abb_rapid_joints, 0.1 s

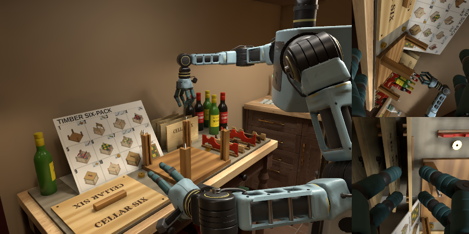R joints 76 63 -77 88 83 -90 -126, 508 -368 237, 1 0 -100, -86 50 -1, 20, tips 19 -18 131, 19 18 131, -19 18 131, -19 -18 131. L joints -24 19 35 104 -81 79 -60, 391 332 171, 61 -73 -32, 49 3 87, 112, tips 19 66 131, 19 -66 131, -19 -66 131, -19 66 131. Torso joints 863. Base. Camera 222 889 533, 25 -93 -27, -97 -25 -3
T_ROB_R: MoveAbsJ [75.9,63.1,-77.2,88.1,83.4,-89.6,-125.5], vmax, fine, tool0;
T_ROB_R: g_MoveTo 19.6;
T_ROB_R: Set_thumb [18.6,-18.0,130.9];
T_ROB_R: Set_index [18.6,17.8,130.9];
T_ROB_R: Set_middle [-18.6,17.8,130.9];
T_ROB_R: Set_ring [-18.6,-17.8,130.9];
T_ROB_L: MoveAbsJ [-23.6,19.2,35.3,103.5,-80.9,78.8,-59.8], vmax, fine, tool0;
T_ROB_L: g_MoveTo 111.7;
T_ROB_L: Set_thumb [18.6,66.1,131.0];
T_ROB_L: Set_index [18.6,-66.1,131.0];
T_ROB_L: Set_middle [-18.6,-66.1,131.0];
T_ROB_L: Set_ring [-18.6,66.1,131.0];
Set_torso [863.1];
Set_base [0.0,0.0,0.0];

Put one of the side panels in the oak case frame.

T_ROB_R: MoveAbsJ [72.3,61.3,-78.5,86.2,81.7,-85.1,-125.9], vmax, fine, tool0;
T_ROB_R: g_MoveTo 19.8;
T_ROB_R: Set_thumb [18.6,-18.8,130.9];
T_ROB_R: Set_index [18.6,18.1,131.0];
T_ROB_R: Set_middle [-18.6,18.1,131.0];
T_ROB_R: Set_ring [-18.6,-18.1,131.0];
